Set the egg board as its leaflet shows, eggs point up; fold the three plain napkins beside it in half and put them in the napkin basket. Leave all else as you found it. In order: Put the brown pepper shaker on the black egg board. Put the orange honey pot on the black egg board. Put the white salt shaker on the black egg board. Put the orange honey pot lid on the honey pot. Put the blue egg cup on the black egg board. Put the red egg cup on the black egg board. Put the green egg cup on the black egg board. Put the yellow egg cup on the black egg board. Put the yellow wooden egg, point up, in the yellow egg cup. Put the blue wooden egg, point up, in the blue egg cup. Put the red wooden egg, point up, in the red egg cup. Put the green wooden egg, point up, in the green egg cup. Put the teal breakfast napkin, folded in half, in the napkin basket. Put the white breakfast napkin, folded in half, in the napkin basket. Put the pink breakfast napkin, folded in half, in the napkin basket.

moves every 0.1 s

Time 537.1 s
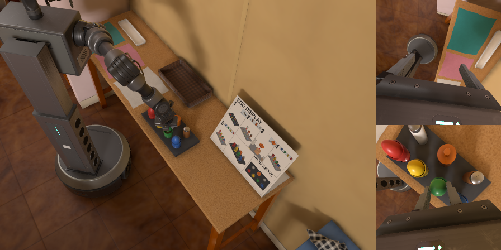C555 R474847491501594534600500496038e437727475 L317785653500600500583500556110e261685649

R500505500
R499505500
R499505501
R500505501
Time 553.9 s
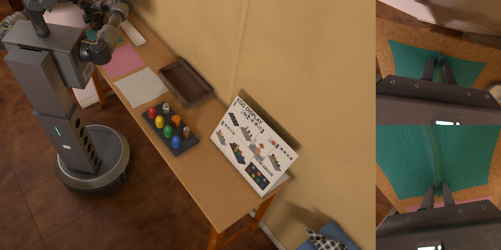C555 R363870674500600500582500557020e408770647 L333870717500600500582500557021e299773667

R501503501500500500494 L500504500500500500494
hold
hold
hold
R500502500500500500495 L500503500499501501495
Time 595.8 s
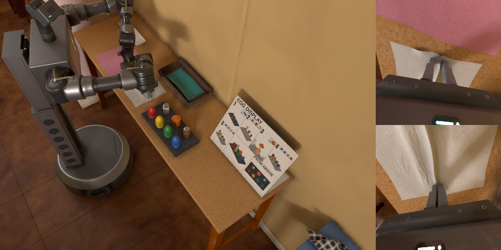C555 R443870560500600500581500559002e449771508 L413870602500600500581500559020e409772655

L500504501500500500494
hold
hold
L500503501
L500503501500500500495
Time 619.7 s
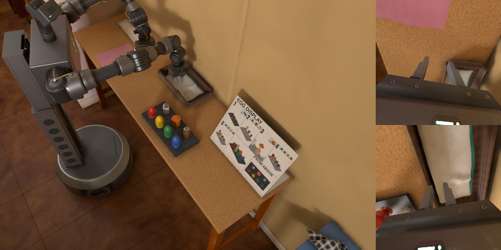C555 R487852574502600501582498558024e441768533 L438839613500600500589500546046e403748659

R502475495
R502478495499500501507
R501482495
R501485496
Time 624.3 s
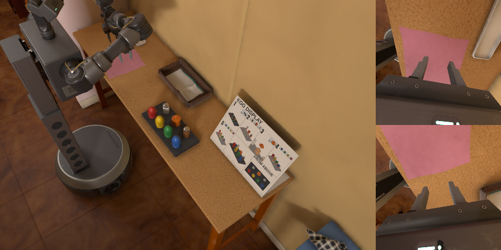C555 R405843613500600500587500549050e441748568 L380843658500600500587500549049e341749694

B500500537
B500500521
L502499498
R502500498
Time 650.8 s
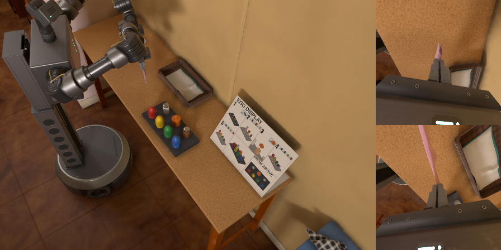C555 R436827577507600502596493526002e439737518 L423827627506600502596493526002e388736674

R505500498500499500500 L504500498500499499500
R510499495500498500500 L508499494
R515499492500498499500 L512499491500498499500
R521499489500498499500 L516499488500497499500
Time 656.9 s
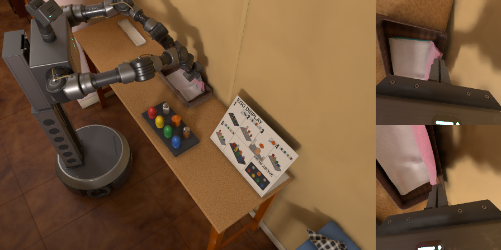C555 R516842570536590526573456552002e448762512 L487842612536590525573456552002e415757625

R491507493 L490508493
R491508494499499501500 L491508493
R491509493 L491508494499500501500
R490509493499500501500 L491509494
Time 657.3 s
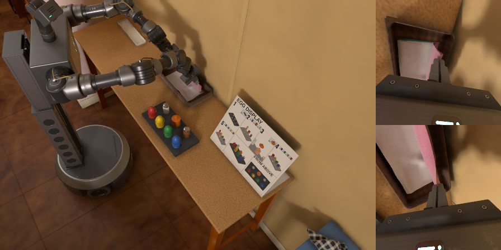C555 R513846567535590525574457552002e449762507 L483845609535590525574457553002e415758626

R491509494 L491510494
R492510494 L491510493500500501500
R492510494 L491509494
R491509495 L492509494
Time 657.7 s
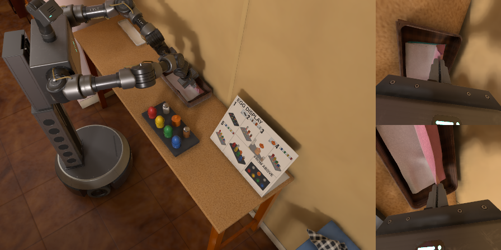C555 R509850565535591525574458552002e450763503 L479850606534591525574458553002e416760626

R491510495 L492510494e500502498
R492511495 L492511494
R492511494 L492511495
R493511495 L493511496
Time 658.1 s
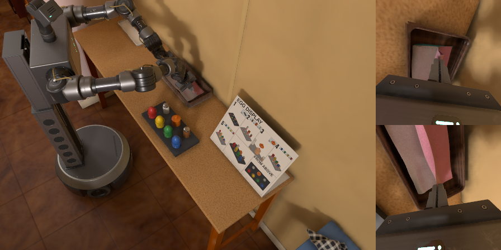C555 R506855562535591525574458552002e450765499 L476854604534591524574458553002e416761625

R493511496 L493511496
R494511496 L494511496
R494512496 L494512496
R495512496 L494512496
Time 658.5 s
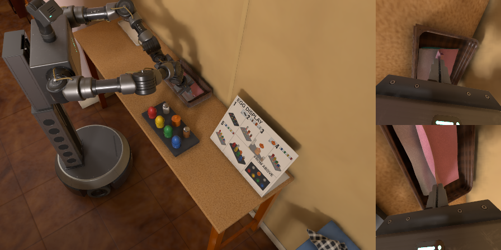C555 R503860561535591525574458552002e451768497 L474859602534591525574458553002e417764625

R496511497 L495511497
R496508498 L497508498
R497506499 L498507498
R498504499 L498505499
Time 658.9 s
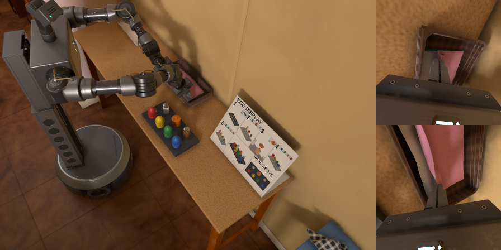C555 R502863560534591525574458552002e451770495 L472863601534591525574458553002e417767624

R499503499
L499501500
hold
R500500500
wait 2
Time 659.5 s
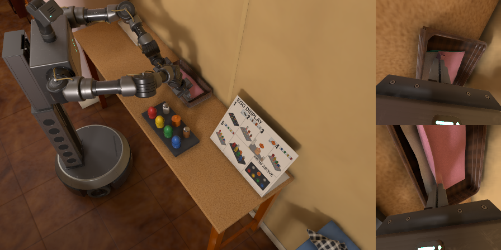C555 R502864560534591525574458552002e451771495 L472864601534591525574458553002e417768624

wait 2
R499499500500500501500 L500499500
R499498499499500502500 L499498499499500501500
R498497499497500503500 L498497498497500503500
R497497499496500505500 L498496498496500505500
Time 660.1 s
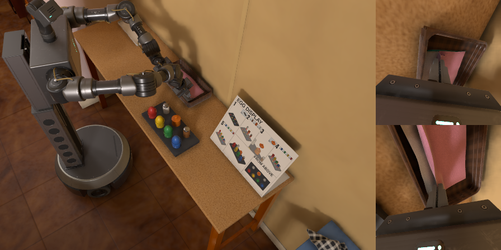C555 R501863559532592523575461553002e451770497 L472863601532592523575461553002e417767625

R497497499495500506500 L497497499495500507500
R497498498495500506500 L496498499495500507500
R496499498495500506500 L496499498496500506500
R496499497496500507500 L496500497496500506500
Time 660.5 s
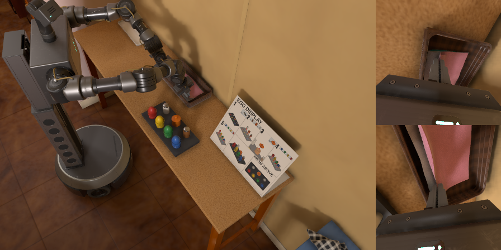C555 R500862559523596516578471555002e450769502 L470862600523596516578471556002e417767627

R497500497496500506500 L496501497496500506500
R497501497496500505500 L497501498496500506500
R497501499497500504500 L498501499497500505500
R498500499498500503500 L498501499498500503500
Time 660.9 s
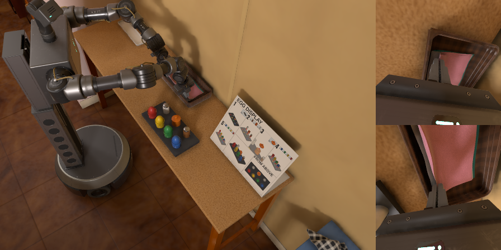C555 R499863557516598511580481557002e449769507 L469862599515598511580481557002e417768627

R499500500499500502500
hold
hold
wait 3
R499500499500499500510 L500500500500500500507
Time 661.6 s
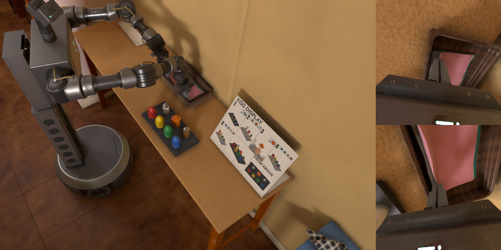C555 R498863558514598510580482557002e449769509 L469863599514598510580482557002e417768627

R499500499500499500512 L500500500500500500512
R500500500
hold
hold
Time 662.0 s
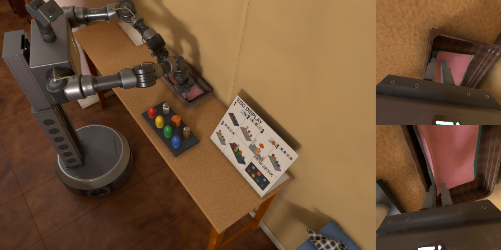C555 R498863557514598511580482557014e449769508 L469863599514598510580482557014e417768627

L500499501
R500499500
R500498500 L500498500
R500496500499500501500 L500496500499500501500
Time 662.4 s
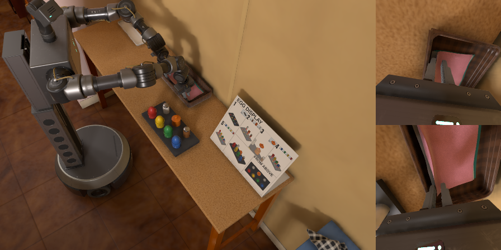C555 R498862557514598510580483557014e449769509 L469862599514598510580483557014e417768627

R499494500 L499494499
R499492499499500501500 L499492499499500501500
R499490498499500501500e498489505 L498491499499500502500
R498489498498500502500e498489505 L497489499498500502500
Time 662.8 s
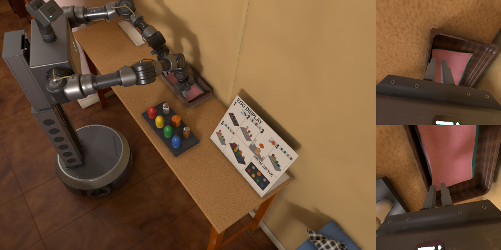C555 R498859557512599508580485558014e449766510 L469859598512599508581485557014e416766627

R496487498498500503506 L497487498498500503506
R496483499498500503500 L497483498498500503500
R496480498497500504517 L496480497498500504518
R497476497497500504500 L496476497497500505500
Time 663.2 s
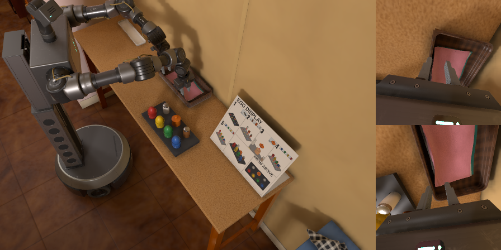C555 R497852556508600506581491558032e448762512 L467852598508600506581490558032e416761628

R496474497497500505514 L496474497496500505514
R496475497497500505500 L496475498497500504500
R496476497497500504514 L496476498497500504514
R497480498498500503500 L497481497498500503500
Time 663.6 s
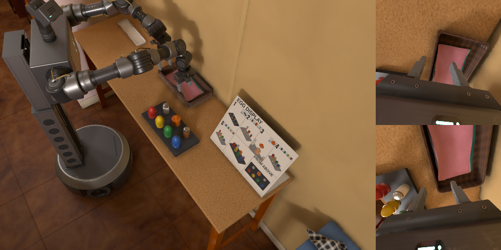C555 R495840555501600501581499558060e446756517 L466841596501600500582499558060e415755628

R497485498499500501511 L498485498499500502510
R498490498 L498489499
R499493499 L499493499e498490497
L499497500
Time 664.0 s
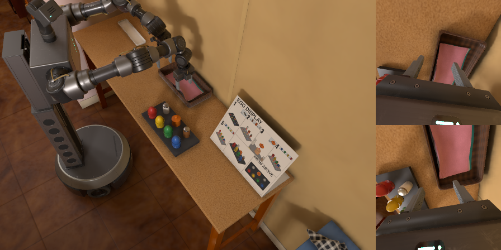C555 R494836554501600500581499558070e445753517 L465836596500600500582501558070e414751627

L499499500
R500500500
hold
hold
hold
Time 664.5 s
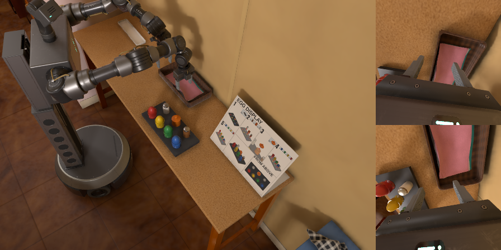C555 R494836554500600500581499558070e445753517 L465836596500600499582501558070e414750627

R495498500 L496499502500500499503
R490497501500501500507 L491497504500501499508
R481494503500502500500 L482494508
R472491504500502500514 L474492512500502500507
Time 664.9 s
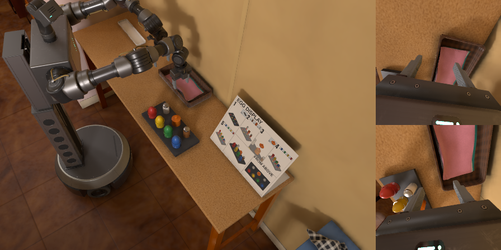C555 R489835555500600500582499557079e445750513 L460835598501600500582500557084e412748633

R466489504500503500500 L467490515500503501500e487482532
R461488505500503501507 L463488517500503501507e484478532
R459488505500503501500e497484485 L461488517500503500500e482480533
R459488505500504501508e496484488 L460488517500503500508
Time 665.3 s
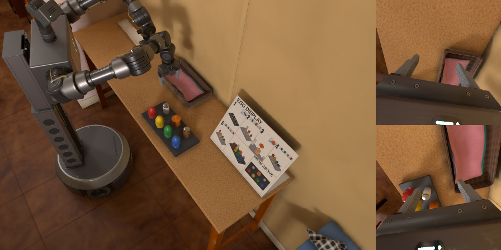C555 R472830557500600500585500553098e445744505 L444830605501600500585499553098e406740647

R460488505500504500500e494482492 L461488518500504501500
R460488505500503500506e494483495 L462489518500504501506
R462489505500503501500e495486497 L464490516500503501500
R465490504500503501503 L467490515500502501503
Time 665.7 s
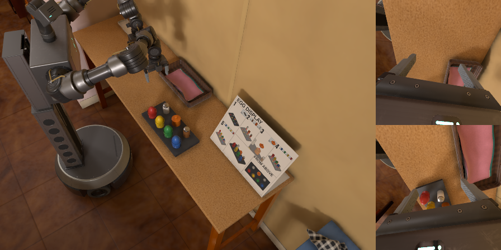C555 R456825559501600500587499548108e442737502 L428825612501600500587500549109e397735660

R472493503500502501500 L473492512500502501500
R479494502500502501500 L479494509500502500500
R486496502 L487495506
R491497501 L492497504
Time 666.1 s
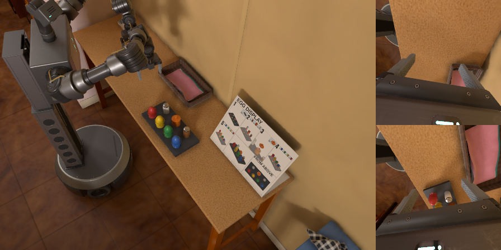C555 R447823560500600500589500546108e442735501 L420823616501600500588499547109e392733667

L496499502
R499500500
hold
hold
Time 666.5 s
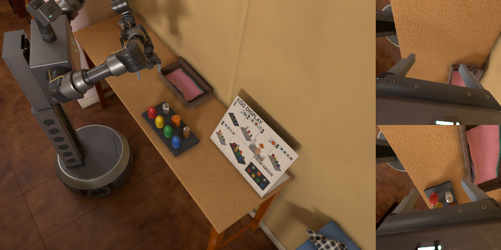C555 R447823560500600500589500546108e441734501 L419823616501600500588500547109e391733667

hold
hold
hold
hold
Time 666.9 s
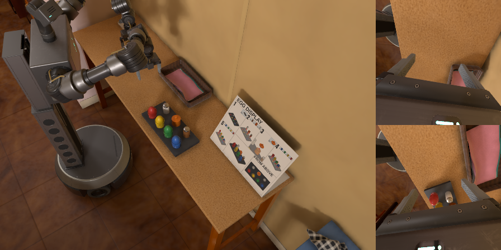C555 R447823560500600500589500546108e441735501 L419823616501600500588500547109e391733667

hold
hold
hold
hold
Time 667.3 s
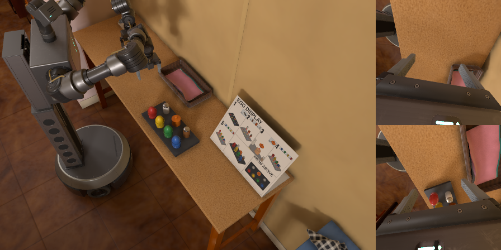C555 R447823560500600500589500546108e441735501 L419823616501600500588500547109e391733667

done
